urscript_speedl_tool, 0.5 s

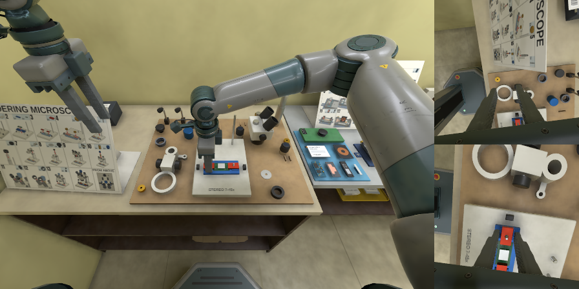R -29 506 358, 1 100 0, 0 0 100, 33. L -295 278 329, 1 100 0, -4 0 100, 42. Base. Head 0 48. Camera 565, 0 74 67, 100 0 0

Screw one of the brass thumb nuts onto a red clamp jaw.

speedl(in_tool([-0.113, -0.007, -0.119, 0.00, 0.00, 0.00]), a=5) # right
rq_move(192) # right
speedl(in_tool([-0.027, -0.049, 0.195, 0.00, 0.01, -0.66]), a=5) # left
rq_move(172) # left
set_base([0.000, 0.000, 0.000])
set_head([0.00, 0.00])
